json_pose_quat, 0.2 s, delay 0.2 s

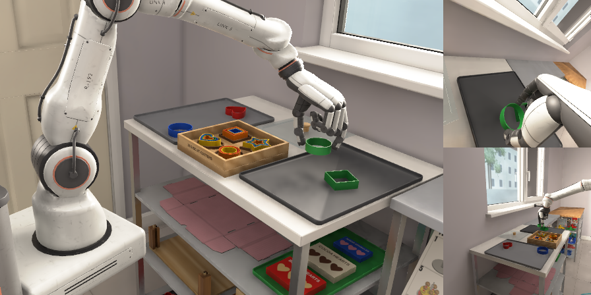R 609 -308 939, 1 -2 -100, 33 -94 3, 42, tips 21 22 176, 22 109 178, 9 62 102, -14 58 90, -30 56 82. Base. Camera -435 -804 1391, 72 57 -39, 63 -78 3
{"arm": {"position": [0.609, -0.308, 0.939], "rotation": [0.013, 0.986, 0.166, 0.005], "gripper": 0.042, "thumb": [0.021, 0.022, 0.176], "index": [0.022, 0.109, 0.178], "middle": [0.009, 0.062, 0.102], "ring": [-0.014, 0.058, 0.090], "little": [-0.030, 0.056, 0.082]}, "base": [0.000, 0.000, 0.000]}

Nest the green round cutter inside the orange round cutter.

{"arm": {"position": [0.556, -0.219, 0.940], "rotation": [0.007, 0.978, 0.211, 0.001], "gripper": 0.040, "thumb": [0.021, 0.024, 0.176], "index": [0.021, 0.108, 0.178], "middle": [0.009, 0.062, 0.103], "ring": [-0.014, 0.058, 0.091]}}
